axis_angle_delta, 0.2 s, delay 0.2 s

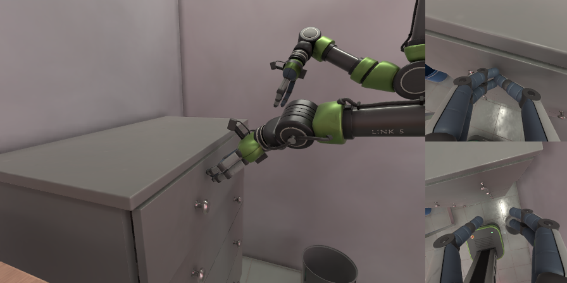R 439 -281 271, 34 -5 -94, -15 -99 0, 45, tips 0 -32 145, 12 31 147, -12 31 147. L 561 90 118, 77 17 -62, 22 -97 0, 0, tips 0 4 144, 12 -4 146, -12 -4 146. Base. Camera 384 573 328, 34 -91 -24, -94 -35 -2

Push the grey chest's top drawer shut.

right position: -0.1 0.0 0.0; gripper: 4.6; thumb: 0.0 0.0 0.0; index: 0.0 0.0 0.0; middle: 0.0 0.0 0.0
left position: 2.1 0.0 0.0; rotation: 0.68 -0.73 -0.06 0.4; gripper: 0.0; thumb: 0.0 0.1 0.0; index: 0.0 0.1 0.1; middle: 0.0 0.0 0.0
base: 0.0 0.0 0.0
